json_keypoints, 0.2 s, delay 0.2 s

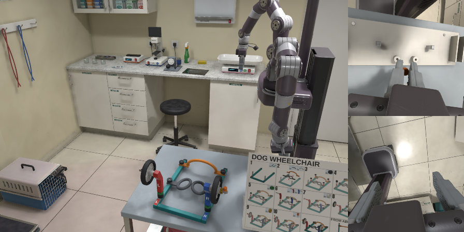R 278 -387 334, 0 0 -100, 0 -100 0, 94. L -16 355 102, -26 -36 -89, -97 11 24, 13. Base. Camera 138 1583 898, 28 -85 -44, -95 -30 -2
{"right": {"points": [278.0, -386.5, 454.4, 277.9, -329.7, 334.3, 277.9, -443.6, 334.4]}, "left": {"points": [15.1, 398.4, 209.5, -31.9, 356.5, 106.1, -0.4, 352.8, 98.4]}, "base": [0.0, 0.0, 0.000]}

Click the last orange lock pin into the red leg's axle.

{"right": {"points": [277.9, -386.4, 454.5, 277.9, -329.4, 334.5, 277.9, -443.4, 334.5]}, "left": {"points": [21.7, 417.1, 229.8, -22.1, 374.9, 125.8, -6.3, 383.9, 117.4]}, "base": [-0.2, 0.0, 0.000]}
